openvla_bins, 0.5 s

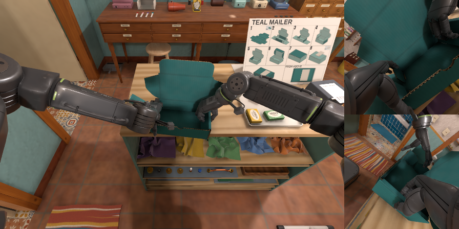R 136 22 642, 11 64 76, -99 -2 17, 15, tips 12 25 104, 15 51 103, 2 53 104, -11 51 101, -23 53 92. L -56 20 631, 2 52 85, -11 85 -52, 81, tips 13 24 96, 18 -102 96, 4 -111 93, -11 -103 94, -24 -98 78. Base. Head 0 50. Camera 1375, 0 -64 -77

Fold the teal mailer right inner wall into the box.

125 126 128 128 129 128 57 124 93 149 126 146 135 127 137 131 128 132 128 128 130 128 128 128 128 128 128 128 255 128 128 128 128 128 128 128 135 129 128 128 128 128 128 128 128 128 128 128 128
